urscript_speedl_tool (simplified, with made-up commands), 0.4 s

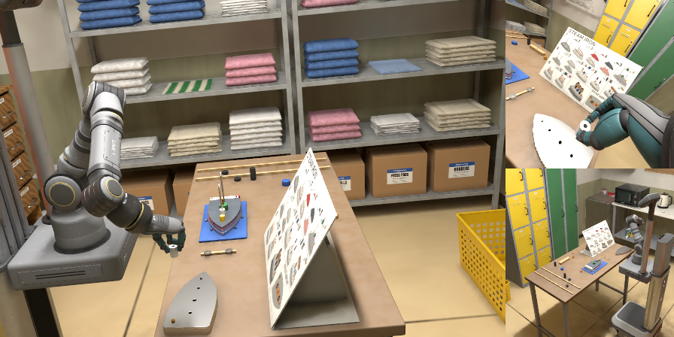R -225 544 964, -3 94 33, 99 0 10, 5, tips 13 26 104, 13 51 106, 6 38 52. Base. Camera 728, -3 36 93, 100 9 0

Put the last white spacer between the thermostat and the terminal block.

speedl(in_tool([0.209, 0.076, 0.063, 0.00, 0.00, 0.02]), a=5)
rq_move(255)
set_thumb([0.000, 0.000, 0.000])
set_index([0.000, 0.000, 0.000])
set_middle([0.000, 0.000, 0.000])
set_base([0.000, 0.000, 0.000])
